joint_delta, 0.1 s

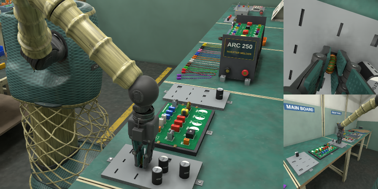R joints 145 31 1 96 -35 -51 88, 745 -476 26, 0 0 -100, 99 13 0, 13. Torso joints 454. Base. Camera 1155 -1192 639, -45 78 -43, 87 50 0

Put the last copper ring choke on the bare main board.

R503499500500501497500487
